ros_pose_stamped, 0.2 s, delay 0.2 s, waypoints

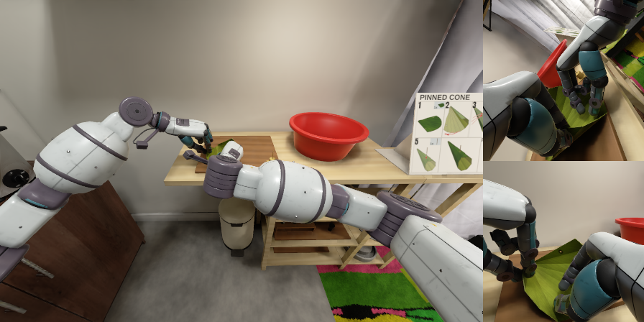R 772 71 37, 56 33 -76, 77 -53 34, 0, tips 22 44 153, 24 74 155, 8 54 93. L 802 136 75, 35 -26 -90, -12 94 -32, 0, tips 22 -49 153, 25 -66 155, 9 -55 80. Base. Head 0 35. Camera 266 1 403, 81 0 -58, 0 -100 0
right_pose: {position: {x: 0.7723, y: 0.0715, z: 0.0375}, orientation: {x: 0.805, y: 0.483, z: 0.345, w: 0.003}}
right_gripper: {position: 0.0000}
right_thumb: {thumb_x: 0.0220, thumb_y: 0.0437, thumb_z: 0.1528}
right_index: {index_x: 0.0240, index_y: 0.0737, index_z: 0.1547}
right_middle: {middle_x: 0.0085, middle_y: 0.0545, middle_z: 0.0934}
left_pose: {position: {x: 0.8017, y: 0.1361, z: 0.0754}, orientation: {x: -0.090, y: 0.970, z: -0.152, w: 0.166}}
left_gripper: {position: 0.0000}
left_thumb: {thumb_x: 0.0220, thumb_y: -0.0487, thumb_z: 0.1531}
left_index: {index_x: 0.0251, index_y: -0.0657, index_z: 0.1554}
left_middle: {middle_x: 0.0086, middle_y: -0.0555, middle_z: 0.0804}
base: {forward: 0.0000, left: 0.0000, turn_left: 0.000}
head: {pan: 0.000, tilt: 0.620}

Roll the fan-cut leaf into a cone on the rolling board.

right_pose: {position: {x: 0.7681, y: 0.0822, z: 0.0438}, orientation: {x: 0.858, y: 0.372, z: 0.354, w: 0.025}}
right_gripper: {position: 0.0024}
right_thumb: {thumb_x: 0.0214, thumb_y: 0.0417, thumb_z: 0.1539}
right_index: {index_x: 0.0239, index_y: 0.0743, index_z: 0.1550}
right_middle: {middle_x: 0.0091, middle_y: 0.0545, middle_z: 0.0928}
left_pose: {position: {x: 0.8011, y: 0.1447, z: 0.0706}, orientation: {x: -0.080, y: 0.962, z: -0.188, w: 0.180}}
left_thumb: {thumb_x: 0.0232, thumb_y: -0.0530, thumb_z: 0.1520}
left_index: {index_x: 0.0260, index_y: -0.0616, index_z: 0.1539}
left_middle: {middle_x: 0.0086, middle_y: -0.0555, middle_z: 0.0794}
base: {forward: 0.0008, left: -0.0004, turn_left: 0.000}
head: {pan: -0.004, tilt: 0.621}
